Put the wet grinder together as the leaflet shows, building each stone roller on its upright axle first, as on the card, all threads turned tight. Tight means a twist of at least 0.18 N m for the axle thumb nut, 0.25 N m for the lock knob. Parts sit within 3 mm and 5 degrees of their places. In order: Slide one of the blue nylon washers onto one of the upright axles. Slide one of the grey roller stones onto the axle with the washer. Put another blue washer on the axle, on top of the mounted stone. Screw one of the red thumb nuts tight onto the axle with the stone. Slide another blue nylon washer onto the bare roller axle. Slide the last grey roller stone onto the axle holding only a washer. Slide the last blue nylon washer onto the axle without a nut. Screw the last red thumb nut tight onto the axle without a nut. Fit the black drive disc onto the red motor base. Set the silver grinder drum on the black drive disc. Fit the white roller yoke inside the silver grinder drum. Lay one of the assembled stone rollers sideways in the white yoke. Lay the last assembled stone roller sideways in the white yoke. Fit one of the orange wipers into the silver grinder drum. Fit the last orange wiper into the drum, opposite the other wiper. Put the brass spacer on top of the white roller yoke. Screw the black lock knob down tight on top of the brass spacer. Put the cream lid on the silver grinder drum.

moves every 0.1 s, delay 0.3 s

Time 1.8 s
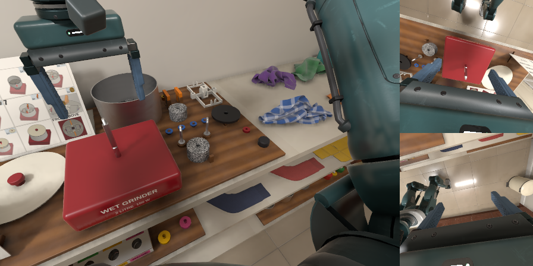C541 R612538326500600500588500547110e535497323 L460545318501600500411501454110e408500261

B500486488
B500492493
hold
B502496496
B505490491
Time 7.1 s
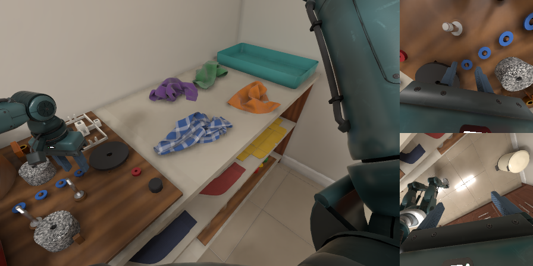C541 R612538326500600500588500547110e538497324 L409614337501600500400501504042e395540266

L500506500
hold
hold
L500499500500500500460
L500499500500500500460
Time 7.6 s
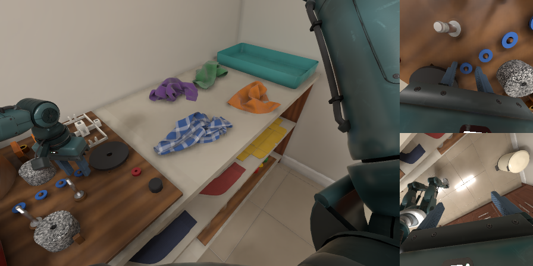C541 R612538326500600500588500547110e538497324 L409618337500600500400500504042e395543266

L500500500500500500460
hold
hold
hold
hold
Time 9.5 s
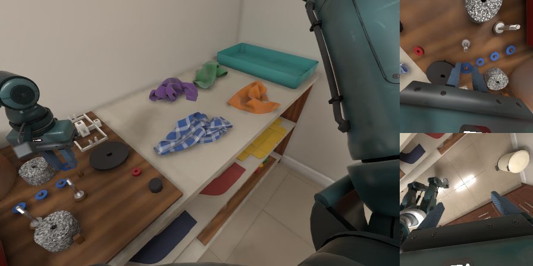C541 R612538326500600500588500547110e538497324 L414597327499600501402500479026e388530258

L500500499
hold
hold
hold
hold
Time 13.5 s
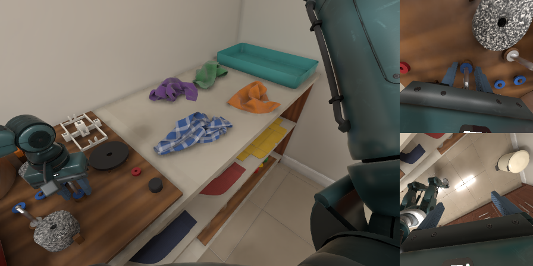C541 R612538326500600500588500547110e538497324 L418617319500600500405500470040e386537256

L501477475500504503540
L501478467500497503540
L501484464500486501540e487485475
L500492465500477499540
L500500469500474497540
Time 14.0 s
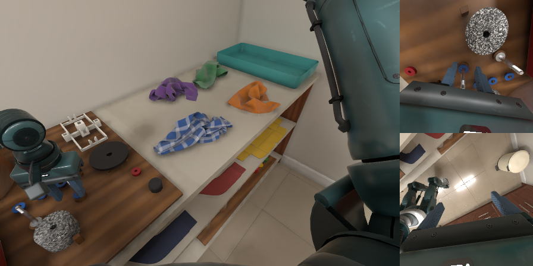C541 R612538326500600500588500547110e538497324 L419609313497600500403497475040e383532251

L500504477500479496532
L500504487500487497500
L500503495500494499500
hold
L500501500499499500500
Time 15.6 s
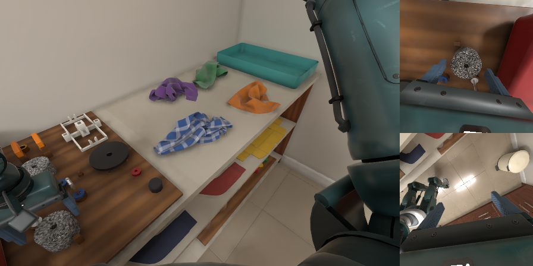C541 R612538326500600500588500547110e538497324 L419608295500600500421500439090e376530238

L500512500
L500507500
L500504500e501498502
hold
hold
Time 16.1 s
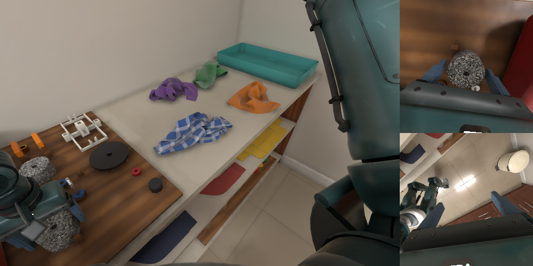C541 R612538326500600500588500547110e538497324 L419616295501600500421501439090e376535239

hold
L500500500500500500460
L500500500500500500460
L500500500500500500460
L500500500500500500460
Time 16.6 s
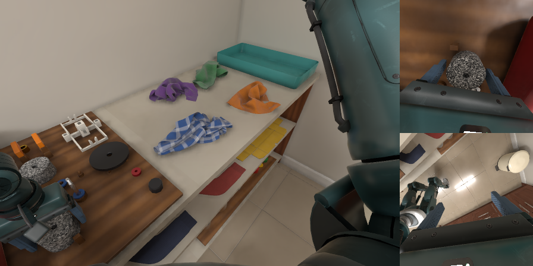C541 R612538326500600500588500547110e538497324 L419617295501600500421501439090e376534240

L500500500500500500460
L500500500500500500490
L500500500500500500490
L500500500500500500490
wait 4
L500498500
L500495500500499500500
L500485502500495500500
L499474506500489500500
L498460513500480501500
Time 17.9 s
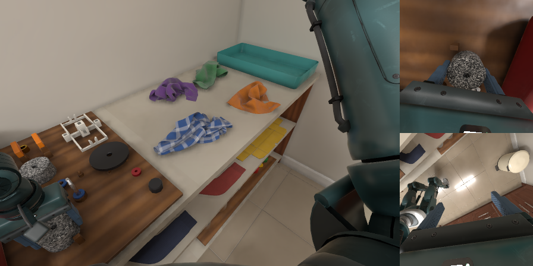C541 R612538326500600500588500547110e538497324 L419617295501600500421501439073e376534239

L497452520500472501500
L498452529501469501500e510477512
L499460536501470500500e514481519
L500475539501475500500e517488525
L502488537500482499500e517496526
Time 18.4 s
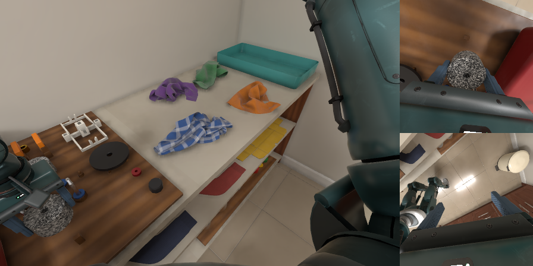C541 R612538326500600500588500547110e538497324 L418602300500600500441500420073e377528240

L502497526500489500500
L501500515500494500500
hold
L500499501
hold
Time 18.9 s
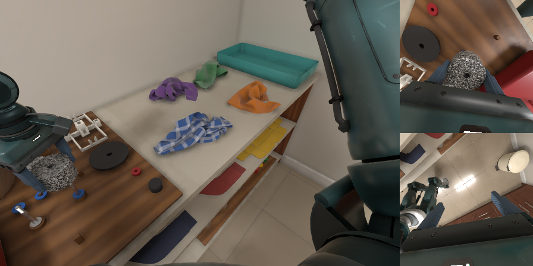C541 R612538326500600500588500547110e538497323 L418591317501600500477500403073e385523251

hold
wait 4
L500501500
L500504501
L500508501501500500500
L501510500
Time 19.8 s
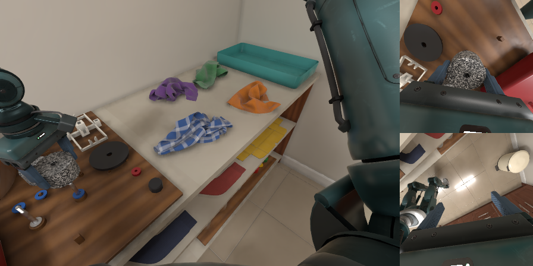C541 R612538326500600500588500547110e538497323 L418591319501600500478500402073e386523252

L500512499
L500512500
L500511500
L500510500
L501507500
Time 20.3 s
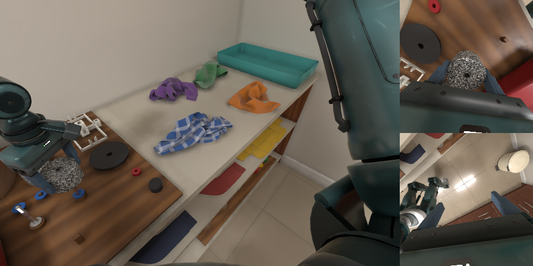C541 R612538326500600500588500547110e538497324 L418597319501600501478501402073e386526253

L500503500
L500501500
hold
hold
hold
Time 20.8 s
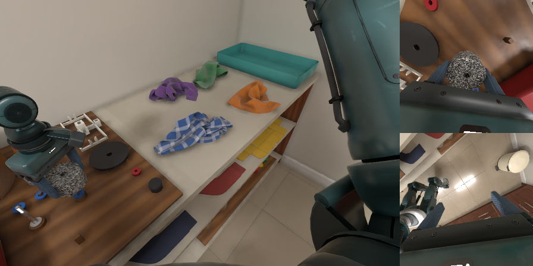C541 R612538326500600500588500547110e538497323 L418602319501600501478501402073e386528254

L501502500
L500507500
L500515499
L500519499e501507503
L501519500e502506504
L500514500
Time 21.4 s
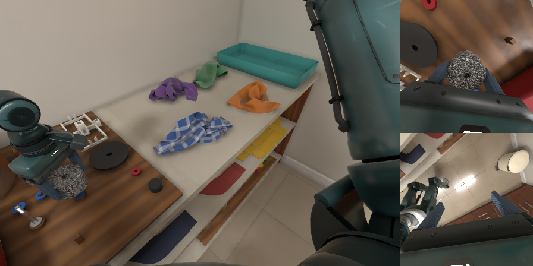C541 R612538326500600500588500547110e538497323 L418604319501600501478501402073e386529254

L500508500
L500502500
hold
hold
L500501500500500499512
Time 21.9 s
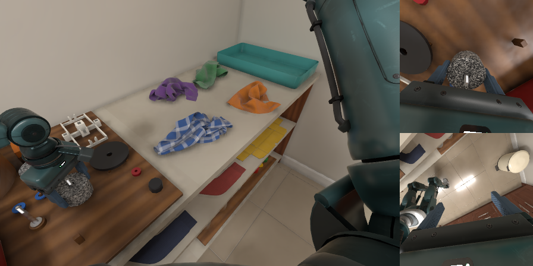C541 R612538326500600500588500547110e538497324 L418613319501600501478501402073e386533255

hold
hold
hold
L500499500
L500497500
L500491500
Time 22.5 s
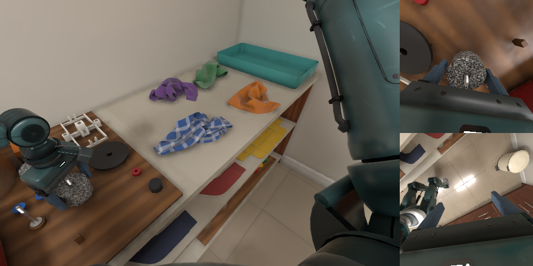C541 R612538326500600500588500547110e538497324 L418613319502600501478501402085e386534255

L500483500
L499476500
L497473501500501501500
L489478504500503502460
L477489509500504503460
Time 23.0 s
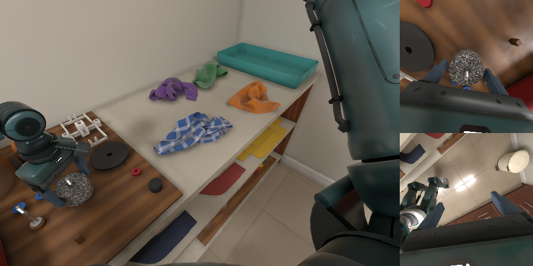C541 R612538326500600500588500547110e538497324 L418608319502600501478501402085e386532255

L469505513499500503460e502502503
L466520516500491502466e504509508
L472527516500482500500
L482526513501475498500
L491519508501476497500
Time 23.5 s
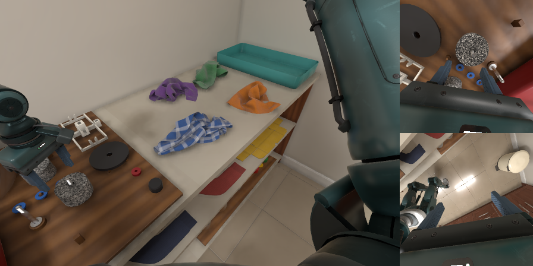C541 R612538326500600500588500547110e538497324 L408603323498600500477500403062e386529254

L497511504501484498500
L499504502500492499500
hold
hold
hold
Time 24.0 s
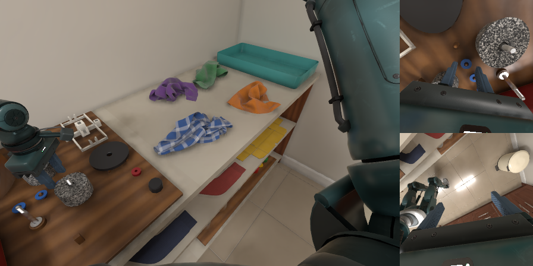C541 R612538326500600500588500547110e538497324 L401613328501600501512501401042e387536257

L500500500
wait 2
L500503500
L500506500
L500509500
L500511500
L500510499
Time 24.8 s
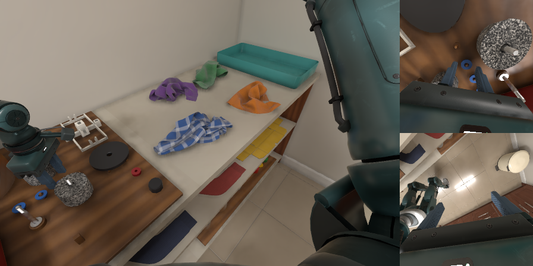C541 R612538326500600500588500547110e538497324 L401613328501600500513500401042e387536257

L500506499
L500502500
hold
hold
L500500500500500501460
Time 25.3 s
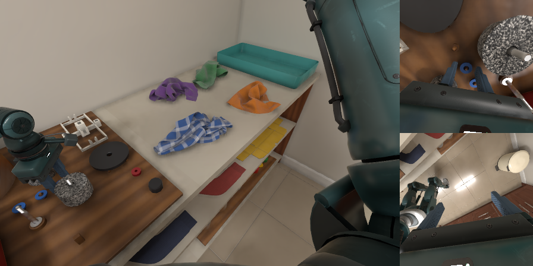C541 R612538326500600500588500547110e538497324 L401618328501600500513500401042e387539258

L500500500500500501460
L500500500500500500460
L500500500500500500467
hold
hold
hold
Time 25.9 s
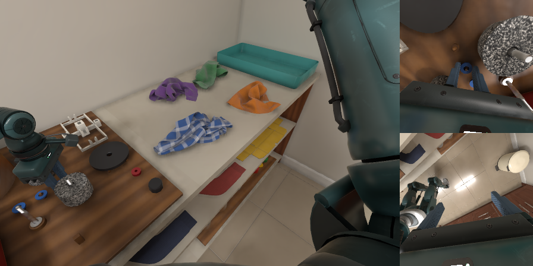C541 R612538326500600500588500547110e538497324 L401618328500600500513500401027e388539258

hold
L500498500
L500496500
L500490500500502500500
L501483499500506500500
L504472498501513501500e497482494
L508465496501521501500e497478493
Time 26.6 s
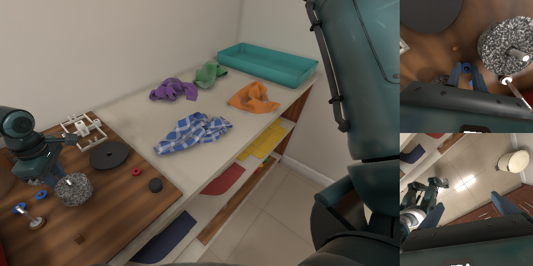C541 R612538326500600500588500547110e538497324 L401617328500600500513500401026e388538258

L516462492500528501500e497479492
L523466488499531500500e497483492
L526475487499530499500e498487494
L524485487499526499500e499493497
L517493491499518499500e500496499
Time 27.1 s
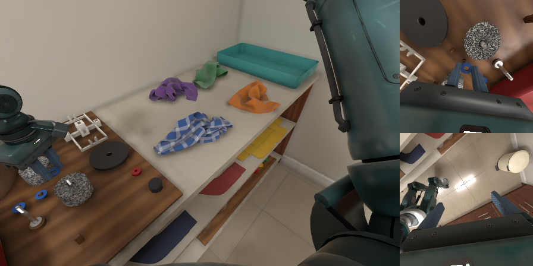C541 R612538326500600500588500547110e538497324 L406600325499600502478502403026e386530255

L509498495499509500500
L503500498499503500500
hold
L500500501
hold
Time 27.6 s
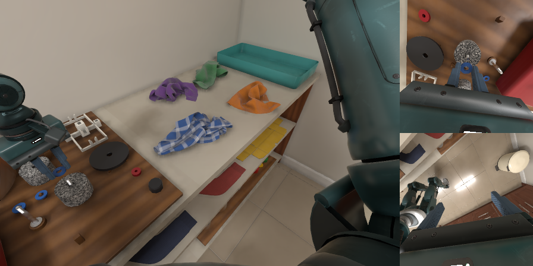C541 R612538326500600500588500547110e538497324 L415595321500600500447501415026e386526253

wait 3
L502502498
L504503497
L506506496
L507509496
L506511496
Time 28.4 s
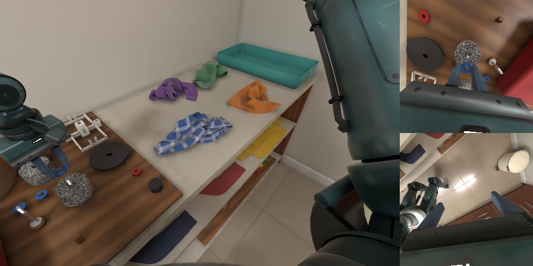C541 R612538326500600500588500547110e538497324 L415595321501600500447501415026e386526253

L503512498500500499500
L501512499
L500512500
L500511500
L500509501
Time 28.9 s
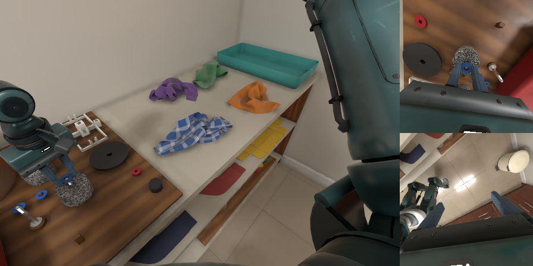C541 R612538326500600500588500547110e538497324 L418600319501600500447501415026e385528253

L500505501
L500503500
hold
hold
L500501500500500500514
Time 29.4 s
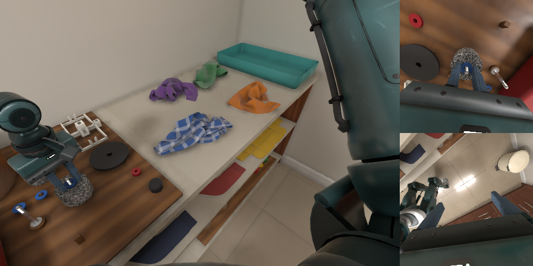C541 R612538326500600500588500547110e538497324 L418605319501600500447501415026e385531254

hold
hold
hold
hold
L500499500
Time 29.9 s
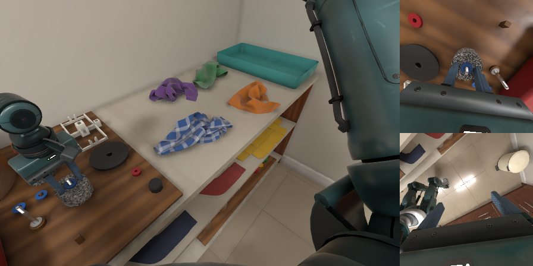C541 R612538326500600500588500547110e538497324 L418605319501600500447501415039e385531254

L501497499499499500500
L503492499499494500500
L506487500498488499500
L515487502497476499500e509490509
L524492505496466499500e514491515
L534501514497462500500
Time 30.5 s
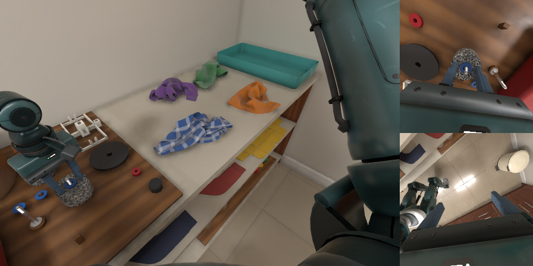C541 R612538326500600500588500547110e538497324 L419604319501600499450500414040e386530254

L540509522498462501503
L544518530500464502500
L543525534502466502500e541511534
L537527532503470502500e540515530
L530525527503474502500e534517522
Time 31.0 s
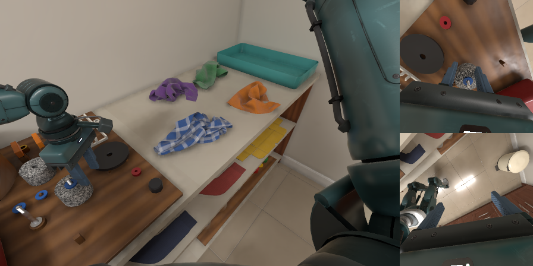C541 R612538326500600500588500547110e538497324 L433602324504600495504495400043e395528264

L519519517502482502500e524513514
L509511509502490501500e513504507
L502504504501495500500e505501503
L500501501e501501501
hold
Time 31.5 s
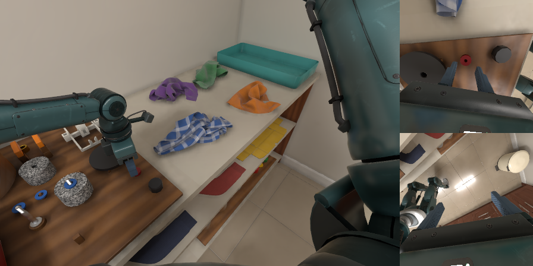C541 R612538326500600500588500547110e538497324 L450614339501600499552499414043e413535278

hold
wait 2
L500502500500501500500
L500505500
L500509501500501500500
L500511501
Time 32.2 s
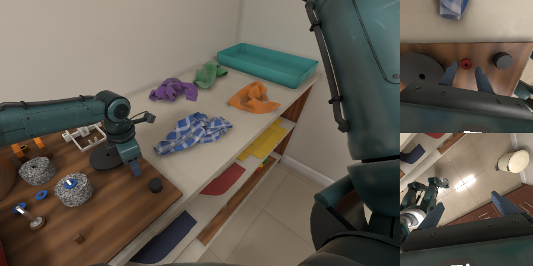C541 R612538326500600500588500547110e538497324 L451615340501600500555499417043e414536278

L500509500500501500500
L500506500
hold
hold
L500500500500500500460
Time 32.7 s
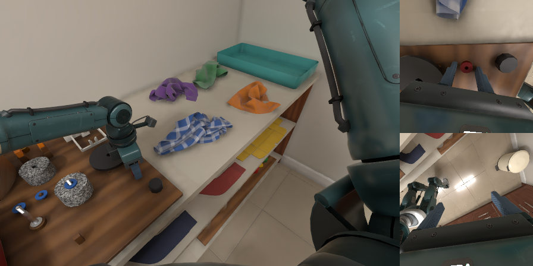C541 R612538326500600500588500547110e538497324 L451619340501600500554499416043e415539279

L500500500500500500460
L500500500500500500461
hold
hold
hold
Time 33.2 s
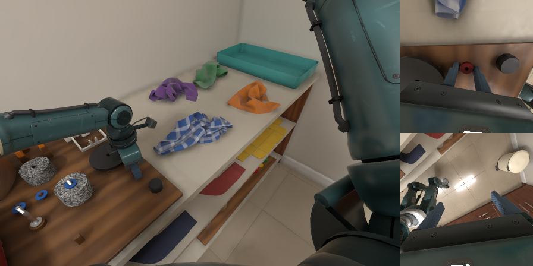C541 R612538326500600500588500547110e538497324 L451620340501600500554500416030e415539279

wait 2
R500498499499501498500 L500498500
R499496497498503496500 L499495500
R498490492495507490500 L496486500501496500500
R496484487491511483500 L491477500501492500500
R494479484489514477500 L480466499501488499500
R492475483489516474500 L471459496501486498500
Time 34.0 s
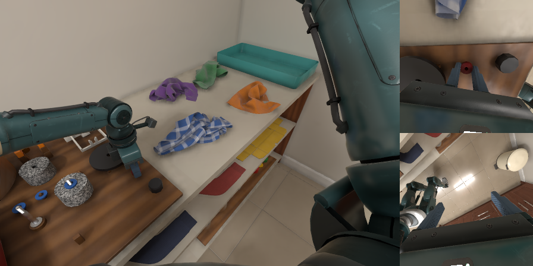C541 R611537325503600498589498545110e537498324 L450619340501600500554500416027e415539279

R490473483490516472500 L461459489500490499500e470474477
R488473483490516471500 L456464480e467474471
R486473484492515470500 L454474470499504500500e463481466
R484473485493513470500 L456483463499509501500e463486462
R481473487494512469500 L461492462498511501500
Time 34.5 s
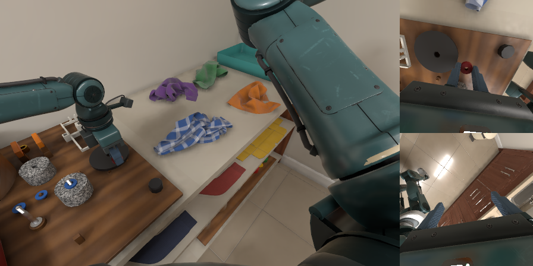C541 R608526317540589477591466525110e521513328 L439601338502600502568500427027e405528272

R478474489494511468500 L469499467498511501500
R475475491494509468500 L480503478499509501500
R472476492494508468500e492554491 L490503488500506501500
R470477493494506468500e495554488 L496501495
R467479494494504468500e500556485
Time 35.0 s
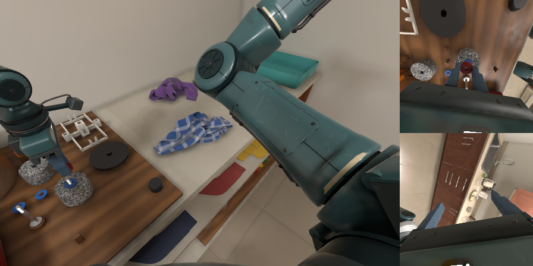C541 R599511310572552455563423512110e510539328 L418593320501600501558500418027e387522254

R462481496493503468500e505557482
R459484498492502468500e509556479
R456487499490501469500
R453489500488501470500
R451493501487501471500
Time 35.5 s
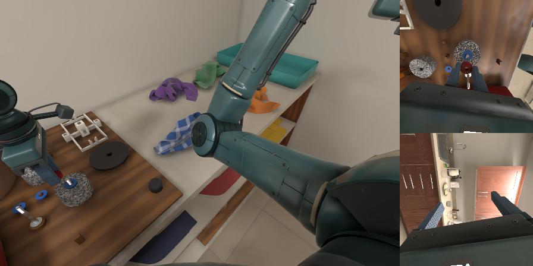C541 R582500306583499445510402518110e509569321 L415594317501600501553500415027e385522250

R448496502486501472500
R445500502485502472500
R443504503484503473500e527537464
R441509504484503473500e528533463
R440513503484504473500
